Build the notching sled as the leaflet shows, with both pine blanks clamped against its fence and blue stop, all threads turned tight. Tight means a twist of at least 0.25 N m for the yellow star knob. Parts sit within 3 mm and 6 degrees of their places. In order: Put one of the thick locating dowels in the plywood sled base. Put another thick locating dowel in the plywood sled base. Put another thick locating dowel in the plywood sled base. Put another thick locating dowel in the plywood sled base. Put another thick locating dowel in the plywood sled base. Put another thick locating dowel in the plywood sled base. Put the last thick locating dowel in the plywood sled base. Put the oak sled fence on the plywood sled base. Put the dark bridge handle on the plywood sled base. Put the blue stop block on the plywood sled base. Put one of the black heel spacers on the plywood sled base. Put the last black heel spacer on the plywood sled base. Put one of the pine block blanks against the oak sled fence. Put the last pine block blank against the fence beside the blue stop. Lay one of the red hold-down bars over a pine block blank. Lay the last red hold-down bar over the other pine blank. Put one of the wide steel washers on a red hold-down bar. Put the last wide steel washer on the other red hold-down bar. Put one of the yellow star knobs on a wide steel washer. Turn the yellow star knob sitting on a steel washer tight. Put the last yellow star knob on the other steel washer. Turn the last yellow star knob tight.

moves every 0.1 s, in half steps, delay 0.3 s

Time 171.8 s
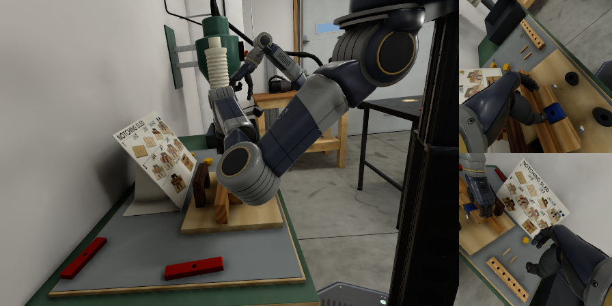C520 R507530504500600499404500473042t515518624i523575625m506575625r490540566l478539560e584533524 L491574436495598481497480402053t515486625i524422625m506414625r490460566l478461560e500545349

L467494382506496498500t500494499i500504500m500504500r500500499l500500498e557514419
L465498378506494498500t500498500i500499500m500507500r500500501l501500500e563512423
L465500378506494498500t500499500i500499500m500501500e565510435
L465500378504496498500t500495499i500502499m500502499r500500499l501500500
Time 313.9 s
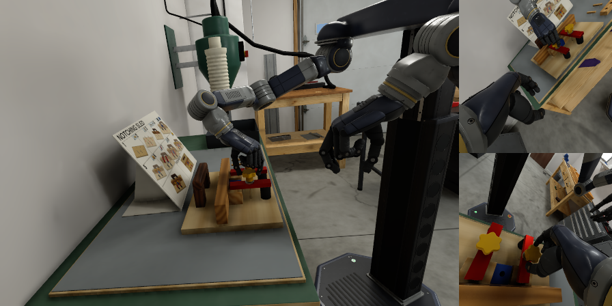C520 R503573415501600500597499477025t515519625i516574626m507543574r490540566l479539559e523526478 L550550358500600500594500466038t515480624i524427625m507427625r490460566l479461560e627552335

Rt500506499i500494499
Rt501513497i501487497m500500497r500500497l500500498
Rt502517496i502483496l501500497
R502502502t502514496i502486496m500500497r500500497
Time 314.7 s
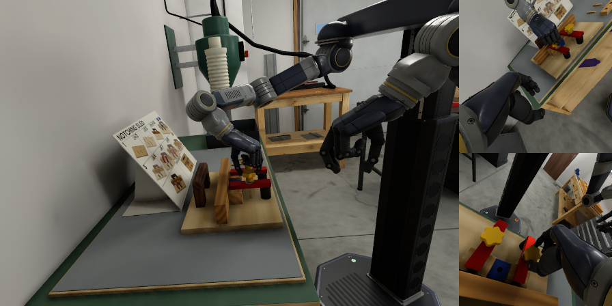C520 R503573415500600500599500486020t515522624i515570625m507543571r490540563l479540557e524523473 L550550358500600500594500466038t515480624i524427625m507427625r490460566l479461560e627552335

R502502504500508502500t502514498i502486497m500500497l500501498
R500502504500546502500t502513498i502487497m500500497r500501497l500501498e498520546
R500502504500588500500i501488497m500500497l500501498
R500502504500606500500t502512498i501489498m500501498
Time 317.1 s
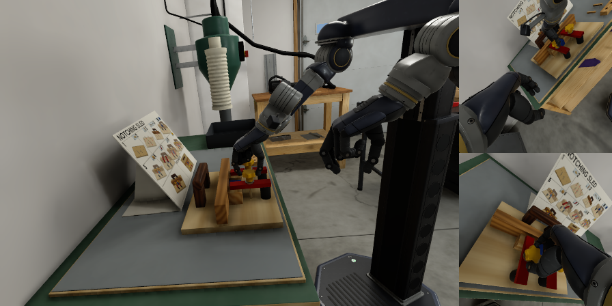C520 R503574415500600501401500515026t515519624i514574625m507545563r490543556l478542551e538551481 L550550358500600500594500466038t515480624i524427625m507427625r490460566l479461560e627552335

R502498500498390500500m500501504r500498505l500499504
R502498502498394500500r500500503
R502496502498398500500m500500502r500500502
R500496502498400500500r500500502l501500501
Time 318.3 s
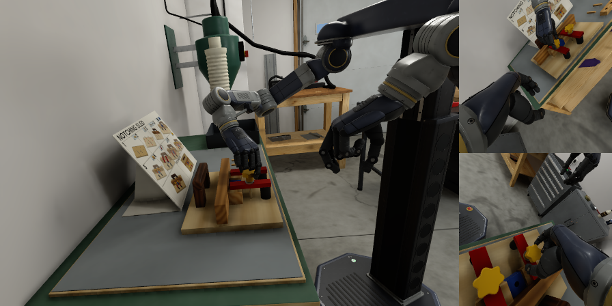C520 R503574415500600500572500431031t515515624i515578625m507543574r490541566l479539560e526533492 L550550358500600500594500466038t515480624i524427625m507427625r490460566l479461560e627552335

R502498502500452500500t500504500i500495500
R500500504500504502500t500504500
R500500504502558502500t500504500i500497500e499524558
R500500504500596500500i500495499
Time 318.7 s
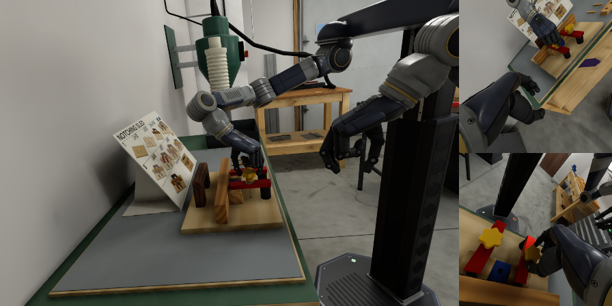C520 R503573415501600500599499485024t515519624i515573625m507543574r490541566l479539560e523524475 L550550358500600500594500466038t515480624i524427625m507427625r490460566l479461560e627552335

R502500504500608500500t502510498i501488497m500500497r500500497l500500498e519558606
R502500504500612500500t503517496i502481495l501500497
R500500502498612500500t503517496m500500497r500500497
R500500502498610500500t503518496i502480495m500500497r500500497l501501497e541546572
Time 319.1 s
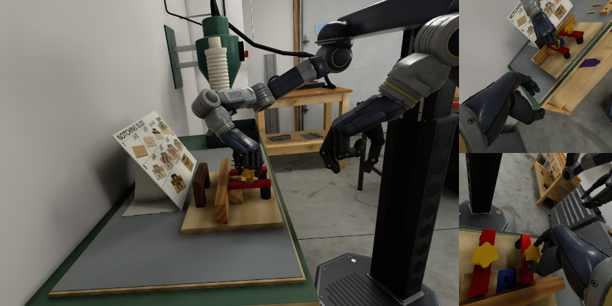C520 R503574415500600500580500440021t514521625i515572625m507543574r490541566l479539560e524529485 L550550358500600500594500466038t515480624i524427625m507427625r490460566l479461560e627552335

R500498502500604500500m500500497r500500497
R500498502500600502500t502517496i502481495m500500497r500500497l500500498
R500500502500600502500t502516496i503482495m500500497r500500497l500500498
R500498502498600502500t502514497i503485496m500500497l500500498
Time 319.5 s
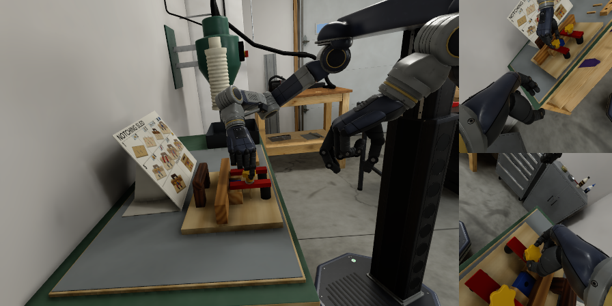C520 R503574415501600501510501400019t515523624i514571625m507544570r490541562l479540556e532540504 L550550358500600500594500466038t515480624i524427625m507427625r490460566l479461560e627552335

R502498502498602500500t501513497i502486497m500500497r500501497l500501498
R502498502500604500500i502486497m500500497l500501498
R500498502502606500500i502485496m500501498e493510430
R500500502502608502500t501511498i502487497
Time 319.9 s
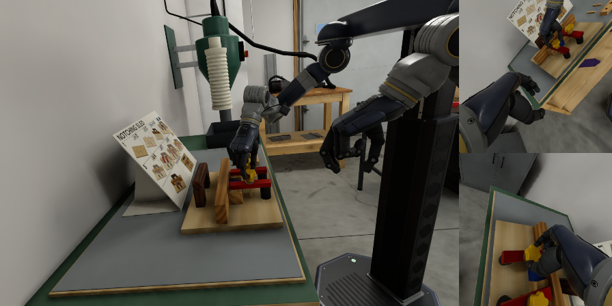C520 R503574415500600500438500422020t515523624i515571625m507544566r490541559l479540553e538547508 L550550358500600500594500466038t515480624i524427625m507427625r490460566l479461560e627552335

R500500502502610502500t500505499i500495499e487492404
R502498502500606500500t500501500i499501500m500499501r500500501l500500501 L502500502
R502498502500572500500t500499500i499503500
Rt501498500i500504500
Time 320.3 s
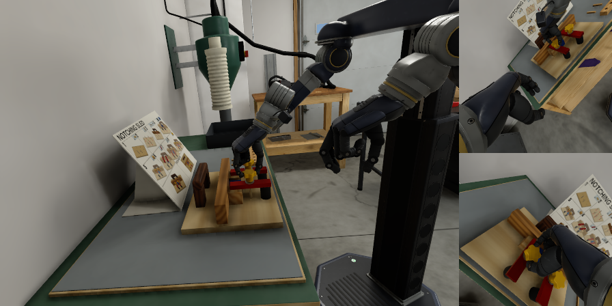C520 R503574415500600500400500492021t515522624i516570625m507544564r490541557l478541552e538551493 L550550358500600500594500466038t515480624i524427625m507427625r490460566l479461560e627552335

R500498504502468500500t501497500i500504500
R500500504500418500500t501494500i500505500m500500504r500500502l500500502e497506576
R502500504500394500500i500504500m500500506r500498503
R504500502500390500500t500497500m499500506r500499506l501498503e509500594
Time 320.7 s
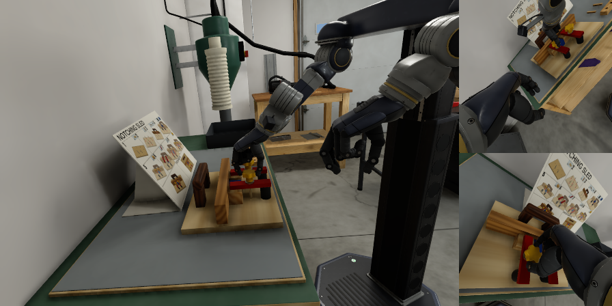C520 R503574415500600500405500530024t514519624i515574625m507543564r490541558l478541553e537549479 L550550358500600500594500466038t515480624i524427625m507427625r490460566l479461560e627552335

R504498500498390500500m499500505l501498503
R504498500498390500500m500500504l500500503
R502498500498394500500r500500502l500500503
R500498500498398500500r500500502
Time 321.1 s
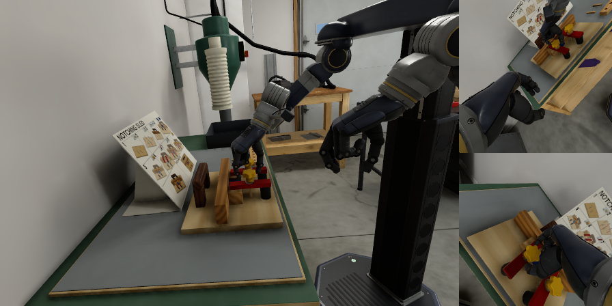C520 R503574415500600501411501454031t515514624i515578625m506543571r491540562l479540555e538550498 L550550358500600500594500466038t515480624i524427625m507427625r490460566l479461560e627552335

R500496502498400500500
R502496502498400498500l500500501
R502498500498398498500
R502498498498394498500
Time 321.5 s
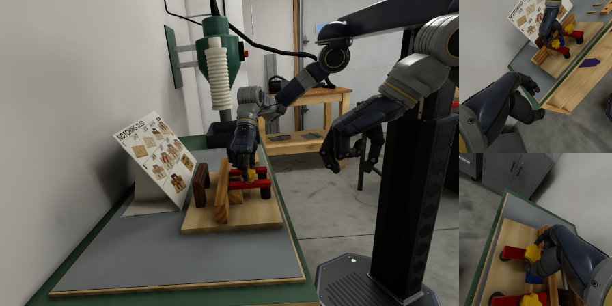C520 R503574415500600502471501404031t515514624i515578625m507543574r491540565l479539559e537546509 L550550358500600500594500466038t515480624i524427625m507427625r490460566l479461560e627552335

R502498500498392500500e457446426
R502496500498392500500
R502496502498392500500t500505500i500495500
R504498502500392500500
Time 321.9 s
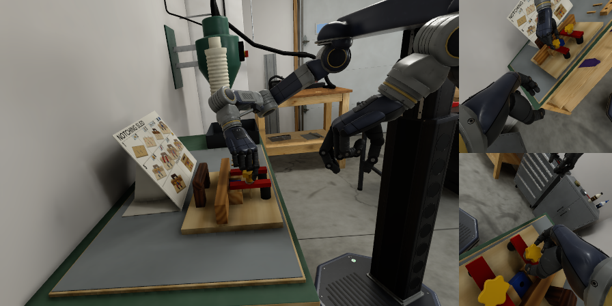C520 R503574415500600501549501413031t515514624i515578625m507543574r490540566l478539559e529537501 L550550358500600500594500466038t515480624i524427625m507427625r490460566l479461560e627552335

R504498500500412500500t500505500i500495500
R502498500500456500500t500504500i500495500
Rt500504500
Rt500504500i500497500
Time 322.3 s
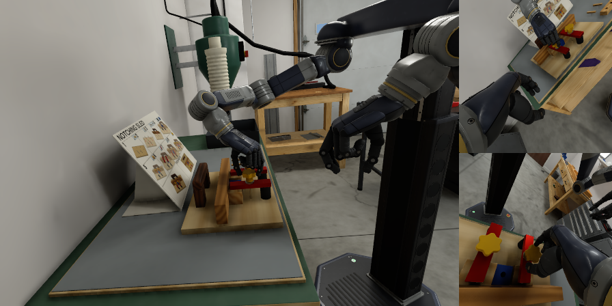C520 R503574415500600500597500475025t515518624i515574625m507543574r490540566l478539559e523525480 L550550358500600500594500466038t515480624i524427625m507427625r490460566l479461560e628552335

Rt500502500
Rt501509498i501490498m500500498r500500498l500500499
R502500502500504500500t502516496i502483496m500500497r500500497l501500497
R502500504500540502500t502517496i503481495m500500497e496514544
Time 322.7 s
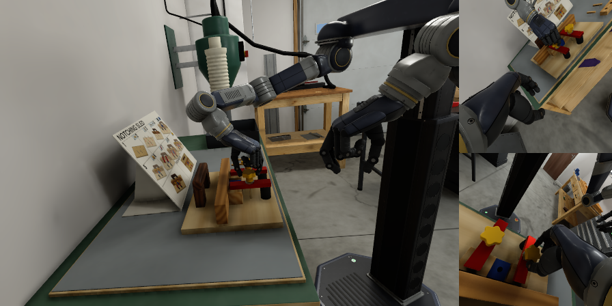C520 R503574415501600500599499486021t514521625i515572625m507543574r490540566l478539559e523522473 L550550358500600500594500466038t515480624i524427625m507427625r490460566l479461560e628552335

R502500504500584502500t502518496i503481495m500500497r500500497
R502500504500606500500i502482495m500500497r500500497l500500498
R500500504500610500500m500500497l500500498e525556602
R500500504498610500500t504517496i502483496m500500497r499500497l500500498
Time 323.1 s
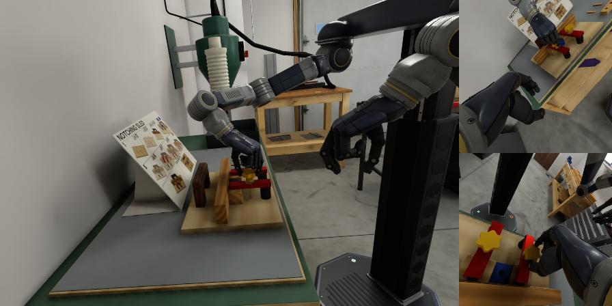C520 R503574415499600500594501465019t514522624i516570625m507543571r491540563l479539557e523524478 L550550358500600500594500466038t515480624i524427625m507427625r490460566l479461560e628552335

R500500504498610500500t504515496i502484496m500500497l500501498
R502500502498606500500t504514497i502485497m500500497r500501497l500501498
R502500502498602500500t503513498i501486497m500500497l500501498e544550532
R502500502500600500500m500501498r500501498l500501498
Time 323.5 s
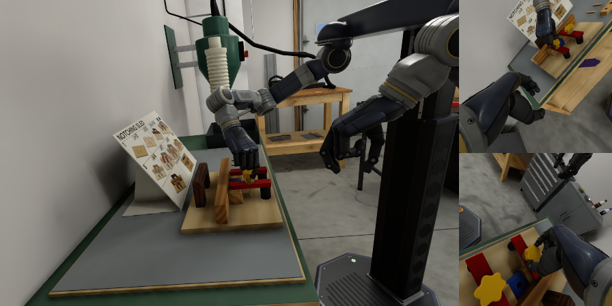C520 R503574415500600501527501404019t514523624i515570625m507543566r490540559l479540554e530539504 L550550358500600500594500466038t515480624i524427625m507427625r490460566l479461560e627552335

R502500502500600500500t503512498r500501499
R502500502500602500500t503511497i502487497m500501499l500501499
R502500502500606500500t502510498i502488498m500501499r500501499
R502500502502610502500t501509498i501489498r499501499
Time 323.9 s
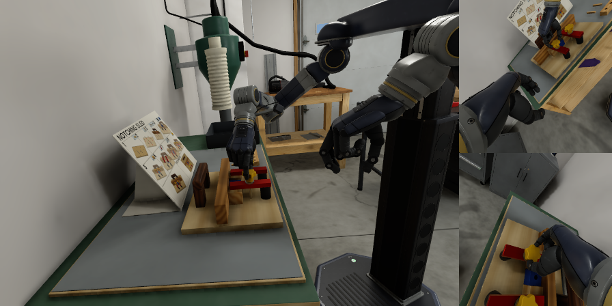C520 R503574415501600500461501408019t515523624i515571625m507544564r490541557l478541552e537546508 L550550358500600500594500466038t515480624i524427625m507427625r490460566l479461560e627552335

R502500500502610502500t501510498i501488497r499501499e489502416
R502500500502610500500t501505499i501494499e479486410
R500500502502610500500t500501500i501500500r501499501
R502500502502586502500t500499500i500502500
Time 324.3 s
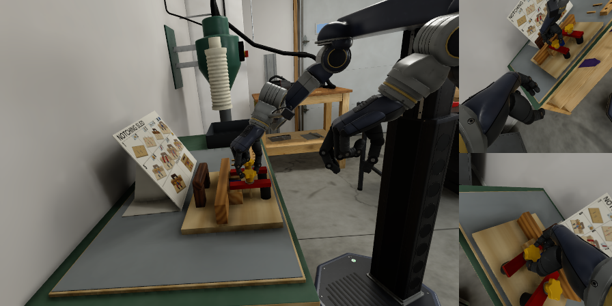C520 R503574415501600500406501465020t515522624i515571625m507545563r490542556l478542551e539552499 L550550358500600500594500466038t515480624i524427625m507427625r490460566l479461560e627552335

R504498502502542502500t501499500i500504500
R502498502500486500500t502497500i500504500e496496514
R500500504500432500500t501494500i500507500m500499503r500500502l500499501
R500500504500400500500t500495500i500505500m500499506r499499504l501498505e503506592
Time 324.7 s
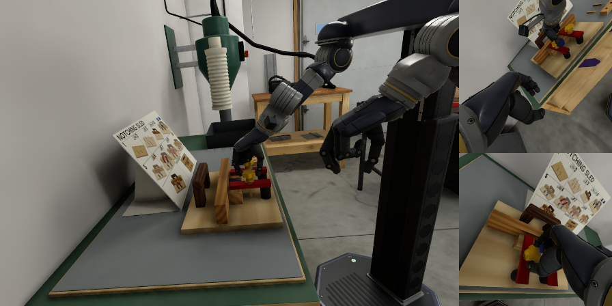C520 R503574415500600500405500533023t514520624i515572625m507545563r491541557l478542551e537550480 L550550358500600500594500466038t515480624i524427625m507427625r490460566l479461560e627552335

R502498502500392500500l500499503
R504498502500390500500m500500506r499499506l501498503e509496588
R504498500498390500500m499500506r500500504l501498503
R502498500498392500500r500501503
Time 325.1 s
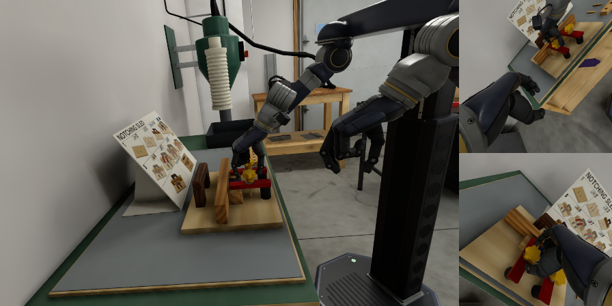C520 R503574415501600501402501479031t515515624i515579625m507544567r490541560l478540554e537550491 L550550358500600500594500466038t515480624i524427625m507427625r490460566l479461560e627552335

R500498502498396500500r500500502l500500502
R500498502498400500500m500500501r500500502
R500498500498402500500l500500501
R502498500498400498500l500500501
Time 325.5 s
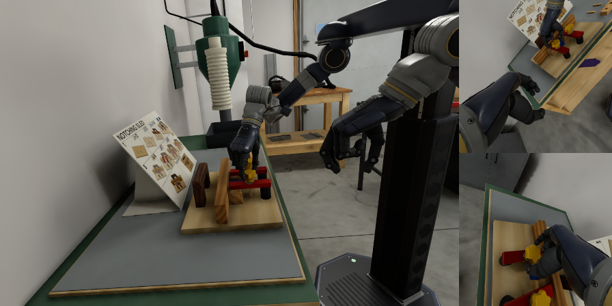C520 R503574415500600502449501414032t515515624i515579625m506544573r490540564l479538558e538548507 L550550358500600500594500466038t515480624i524427625m507427625r490460566l479461560e627552335

R502498500498396498500l500500501
R502496500498392500500e457448430
R504496500498392500500
R504498500500392500500t500505500i500495500
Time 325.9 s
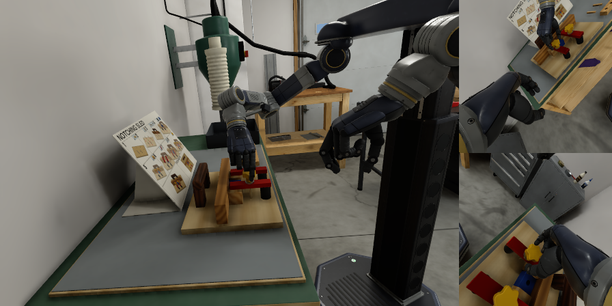C520 R503574415500600501523501403032t515514624i515579625m506544574r490540566l479539559e532540506 L550550358500600500594500466038t515480624i524427625m507427625r490460566l479461560e627552335

R502500500500390500500
R502498500500402500500t500505500i500495500
R504496502500442500500t500504500i500495500
R502498504500492500500t500504500i500495500e498488490
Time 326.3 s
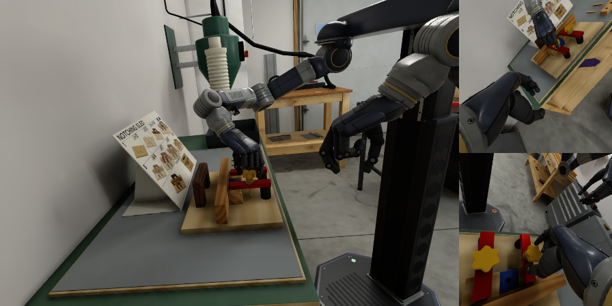C520 R503574415500600500588500452029t515517624i515577625m506544574r490540566l478539559e524529488 L550550358500600500594500466038t515480624i524427625m507427625r490460566l479461560e628552335

R500502506502548502500t499500500i500499500e498516550
R500502506502590502500t500505499i500496499r500500499
R502500504500608500500t501511498i501489498m500500497r500500497l501501498
R500498502498612500500t503518496i502482495e527556604
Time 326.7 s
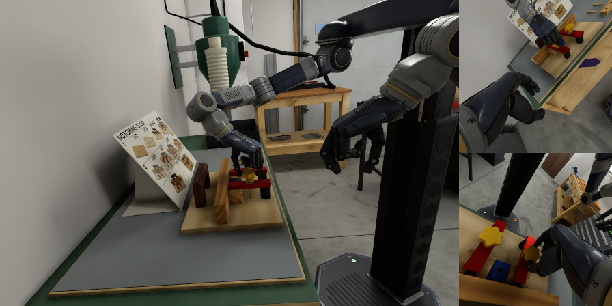C520 R503574415500600500598500478022t515520625i515572626m506544574r490540566l478539559e523522475 L550550358500600500594500466038t515480624i524427625m507427625r490460566l479461560e628552335

R500498500498610500500m500500497r500500497l501501497
R500498502498610500500t503518496i502480495m500500497r500500497
R500498502498606502500m500500497r500500497l500500498e543548552
R500498502500602502500m500500497r500500497l500500498e544550526
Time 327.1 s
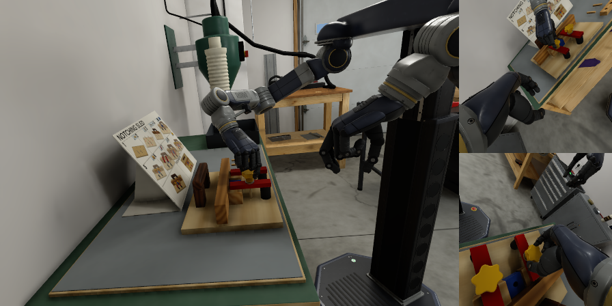C520 R503574415500600501552501415020t514522624i516571625m506544571r490540564l479540557e526533496 L550550358500600500594500466038t515480624i524427625m507427625r490460566l479461560e627552335

R500498502500600500500m500500497r500500497l500500498
R500498502498600500500
R500498502500602502500i502481495m500500497r500501497l500501498
R500498502500606502500
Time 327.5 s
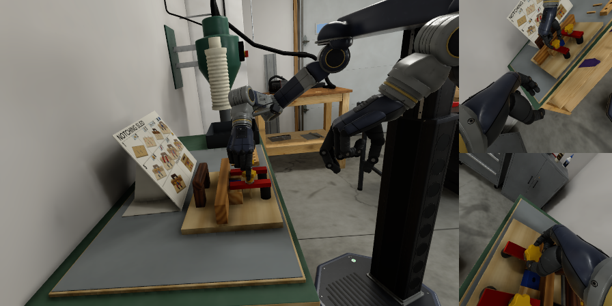C520 R503574415500600501475501403020t515523624i515571625m506544568r490540560l479540555e535544508 L550550358500600500594500466038t515480624i524427625m507427625r490460566l479461560e627552335

R500498502500608500500e495512432
R500498502500610500500t501515497i502484496m500501498r500501499l500501499e481496418
R500498502502610502500t500507499i501493499m500500499e479484408
R500498504502608502500t500499500i500501500m500500501r500500501l500500501
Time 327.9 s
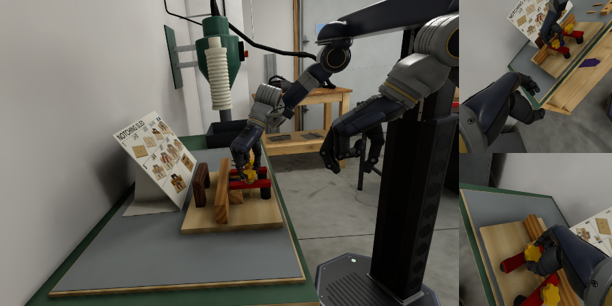C520 R503574415501600500413501450020t516522624i515571625m506544564r490541557l478541552e540551502 L550550358500600500594500466038t515480624i524427625m507427625r490460566l479461560e627552335

R500498504500576502500t500499500i500502500r500499501l500499501
R502498502500530500500t501498500i500503500
R500498504500474500500t501497500i500504500e494496524
R500500504500422500500t501495500i500506500m500499503r500500502l500500502
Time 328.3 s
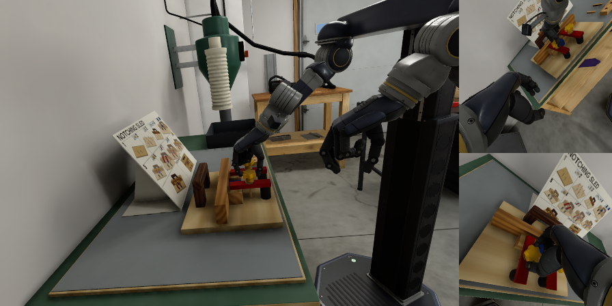C520 R503574415500600500404500528023t515520625i515572625m506544564r490541557l478541552e537550483 L550550358500600500594500466038t515480624i524427625m507427625r490460566l479461560e627552335

R502500504500396500500t500496500i500504500m500500506r500498503e503506596
R504498502500390500500t499498500m500500506r500500505l501498503
R504498500500390500500m500500506r500500504l501498503
R504500500498390500500r500500503l501499503e503482572
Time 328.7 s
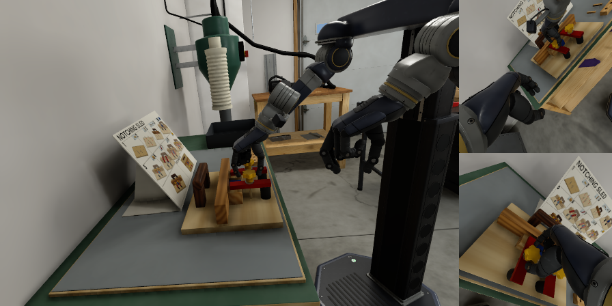C520 R503574415500600500400500496029t516516625i515578625m506543566r490540559l478541554e537550487 L550550358500600500594500466038t515480624i524427625m507427625r490460566l479461560e627552335

R502498500498392500500r500500502
R500498502498396500500m500500501r500500502l500500502
R500496502498400498500l500500502
R500496500498402498500r500500502
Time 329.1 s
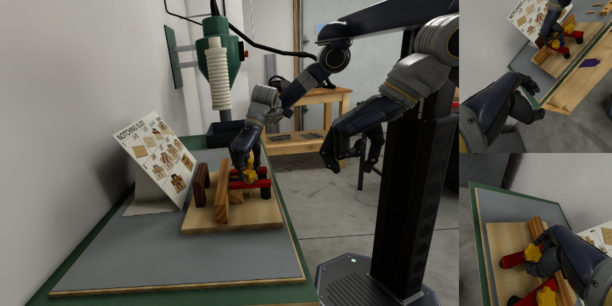C520 R503574415500600502436501423031t515515625i515578625m506543573r491540564l479539557e538548506 L550550358500600500594500466038t515480624i524427625m507427625r490460566l479461560e627552335

R502498498496400498500
R504498500498394498500
R502496500498392500500
R502496500498392500500e463444410
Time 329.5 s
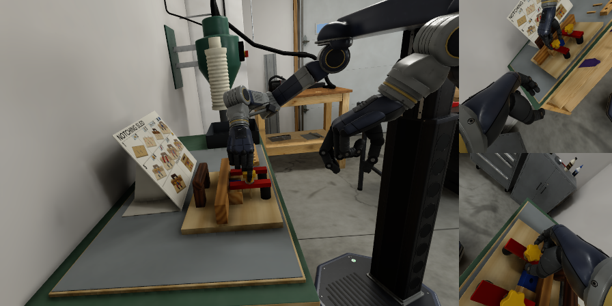C520 R503574415500600502507502400031t515515625i515578625m506543574r491540566l479539559e533541508 L550550358500600500594500466038t515480624i524427625m507427625r490460566l479461560e627552335

R504498502500392500500t500505500i500495500
R502500502500392500500
R502498500500408500500t500505500i500495500
R502496500500450500500t500505500i500495500
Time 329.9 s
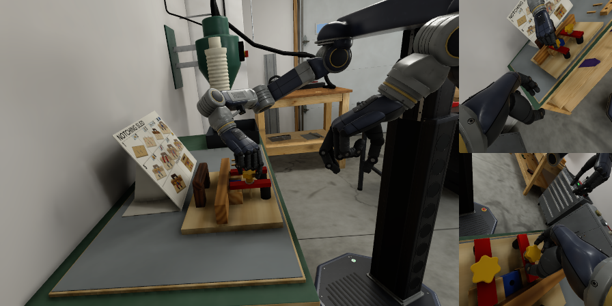C520 R503574415500600500578500438031t515515625i515578625m506543574r491540566l479539559e525531492 L550550358500600500594500466038t515480624i524427625m507427625r490460566l479461560e627552335

R502500504t500504500i500495500
Rt500501500i500499500
Rt500507498i500493498m500500499r500501499l500500499
Rt502514497i502487497m500500497r500500497l501500497
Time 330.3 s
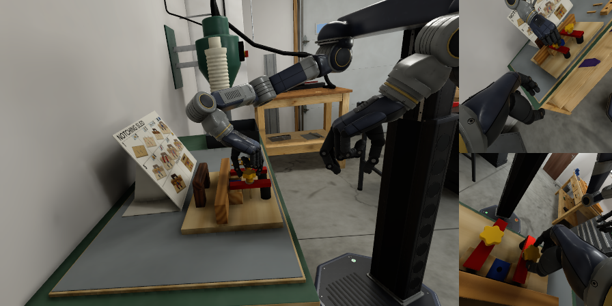C520 R503574415501600500599499486022t515521625i515572626m506543574r491540566l479539559e523522473 L550550358500600500594500466038t515480624i524427625m507427625r490460566l479461560e628552335

R502500502500504500500t502518495i502482495
R502500502500538502500t502517496m500500497r500500497e496512542
R502500502500582502500t502518496i502482496m500500497r500500497l500500497
R502500504498604500500m500500497
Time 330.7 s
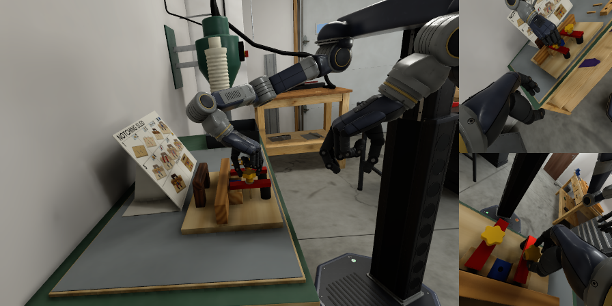C520 R503574415500600500599500486020t515522624i516571625m506543572r491540564l479539558e523522473 L550550358500600500594500466038t515480624i524427625m507427625r490460566l479461560e628552335

R500500504498608500500m500500497r499500497e525556604
R500500502500610500500t503518496m500500497r499500497l500501498
R500500502500610500500t503516497i501484496m500500497
R500500502498606500500t503514497i501486496m500500497r500501497l500501498
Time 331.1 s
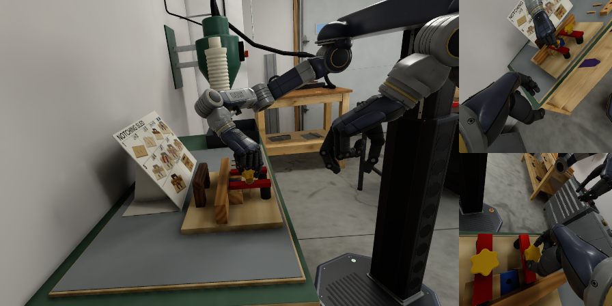C520 R503574415500600500573500431019t514523624i516570625m506543568r491540561l479539554e524530489 L550550358500600500594500466038t515480624i524427625m507427625r490460566l479461560e627552335

R502500502498602502500t503513497i501487497e544550534
R500500502500600502500t502512497i501488497m500501498l500501499
R500500502500598500500r500501499l500501499
R500500502500600500500t502513497i501486497m500501499l500501499
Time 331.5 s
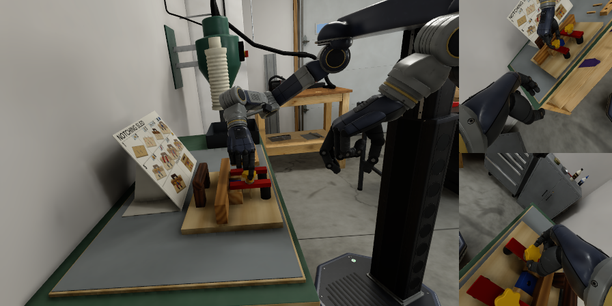C520 R503574415500600500499500400019t515523624i515571625m506544565r490540558l478540552e532540507 L550550358500600500594500466038t515480624i524427625m507427625r490460566l479461560e627552335

R500500502500606500500t502515497i502484496r500502499
R500500502500608500500t502516497
R500500502502610500500e489504418
R500500502502610500500t501509498i501491498e477486410
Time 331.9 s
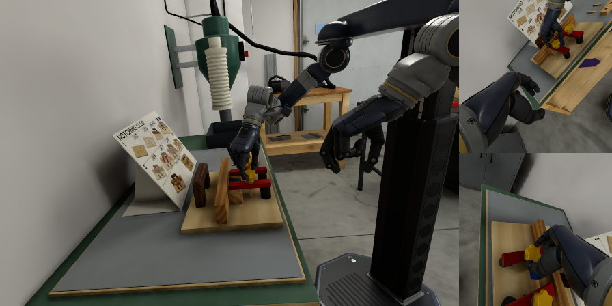C520 R503574415500600500430500429020t515523624i515571625m506545563r490541557l478541551e539549507 L550550358500600500594500466038t515480624i524427625m507427625r490460566l479461560e627552335

R500500502502610500500t500501500i500499500r500499500
R502498502502588500500t500499500i500502500e491484416
R502498502502544500500t500498500i499503500
R500500504502492500500t501497500i500504500
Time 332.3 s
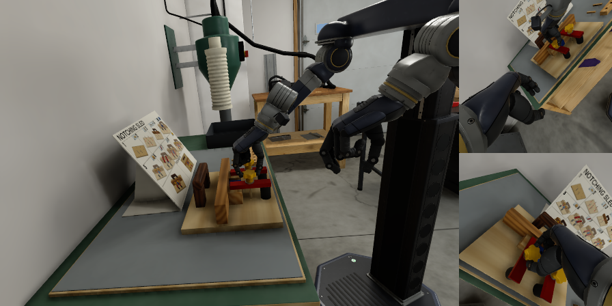C520 R503574415500600499400500504021t515522624i515570625m506545563r490543556l478541551e537550491 L550550358500600500594500466038t515480624i524427625m507427625r490460566l479461560e627552335

R500500504500436500500t501495500i500506500m500499502r500499502l500499501
R502500502500400500500t500495500m500499506r500497503l500499503e503508592
R504498502500390500500t500497500m500498507r500499506l501497504
R504498502500390500500m500499507l501499505e509494590
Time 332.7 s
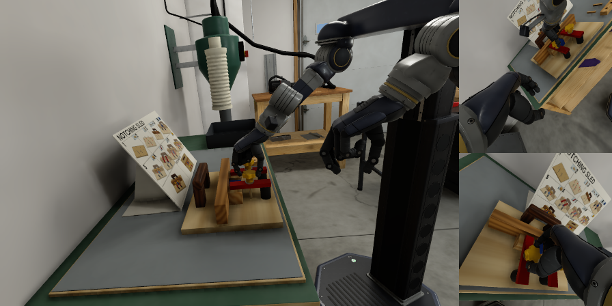C520 R503574415500600500402500521026t515519624i515574625m506545563r490542556l478541551e536549481 L550550358500600500594500466038t515480624i524427625m507427625r490460566l479461560e627552335

R502498500500392500500m500500505r500500503
R502498500498394500500m500501504r500500502l500500503
R500498502498398500500r500500502
R500498502498402500500r500500502l500500502
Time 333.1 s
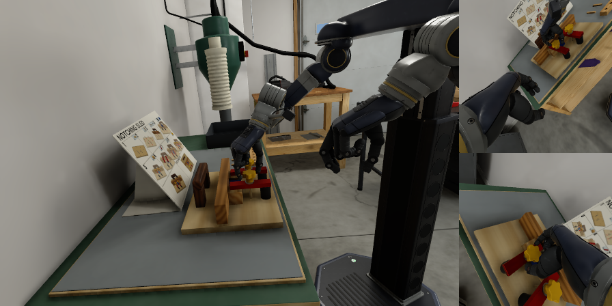C520 R503574415500600501418501443031t515515624i515578625m506543571r490540562l479539556e538549501 L550550358500600500594500466038t515480624i524427625m507427625r490460566l479461560e627552335

R500496502498404498500r500500502
R500496500498404498500r500500502l500500502
R500498500498398498500
R502498500498394498500
